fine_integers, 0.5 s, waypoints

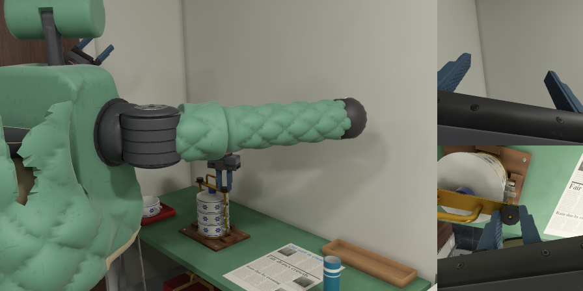R 692 -103 216, 1 0 -100, 4 -100 0, 26. L 654 376 731, 71 -36 60, -20 -93 -32, 110. Camera -752 -838 819, 85 45 -27, 45 -89 -3
69161,-10317,21624,-31370,-648,-115,2576,65404,37580,73121,12463,-5912,27654,11000

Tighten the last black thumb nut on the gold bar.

69142,-10300,21696,-27422,15356,-125,0,65451,37597,73199,12478,-5924,27658,11000
